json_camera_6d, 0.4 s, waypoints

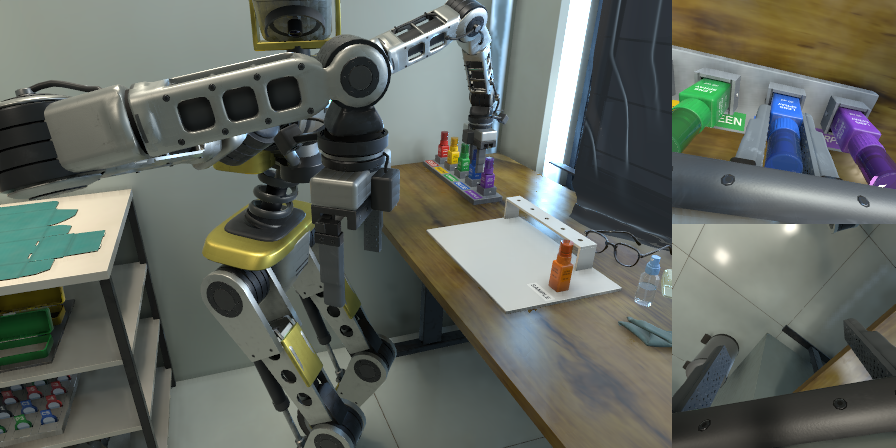R 21 46 546, 3 90 44, 38 -42 82, 110. L 413 -169 1448, 4 90 44, 23 42 -87, 27. Base. Camera 569, -3 -90 -44
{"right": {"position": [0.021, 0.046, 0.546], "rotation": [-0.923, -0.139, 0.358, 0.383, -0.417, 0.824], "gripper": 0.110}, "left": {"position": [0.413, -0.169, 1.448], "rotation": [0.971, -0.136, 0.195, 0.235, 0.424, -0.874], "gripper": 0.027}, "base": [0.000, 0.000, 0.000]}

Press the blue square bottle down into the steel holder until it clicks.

{"right": {"position": [0.022, 0.046, 0.546], "rotation": [-0.923, -0.139, 0.358, 0.383, -0.417, 0.824], "gripper": 0.110}, "left": {"position": [0.410, -0.155, 1.456], "rotation": [0.971, -0.136, 0.195, 0.235, 0.425, -0.874], "gripper": 0.000}, "base": [0.000, 0.000, 0.000]}
